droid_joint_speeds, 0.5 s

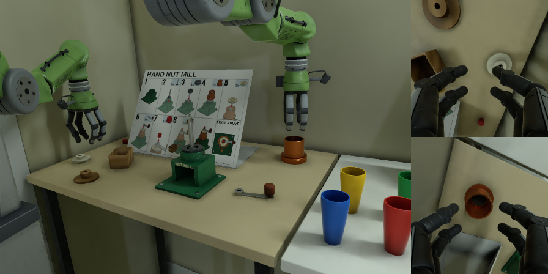R joints 9 35 42 8 148 103 -56, 644 -285 916, 0 0 -100, -96 -27 0, 59, tips 19 -38 146, 18 37 147, -18 37 147, -18 -38 146. L joints 19 -10 42 76 52 -137 -55, 451 322 885, 0 0 -100, -4 100 0, 36, tips 18 26 147, 18 -26 147, -18 -26 147, -18 26 147. Torso joints 784. Base. Camera -251 -429 1160, 86 41 -30, 42 -91 -6

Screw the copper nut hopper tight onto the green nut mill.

[0.01, 0.15, -0.44, 0.06, 0.14, -0.32, -0.12, 0.56, 0.000, 0.006, 0.000, 0.000, -0.007, 0.000, 0.000, -0.007, 0.000, 0.000, 0.006, 0.000, 0.19, 0.07, 0.02, -0.25, -0.19, 0.29, 0.97, 0.72, 0.000, 0.000, 0.000, 0.000, 0.000, 0.000, 0.000, 0.000, 0.000, 0.000, 0.000, 0.000, 0.002, 0.000, 0.000, 0.000]
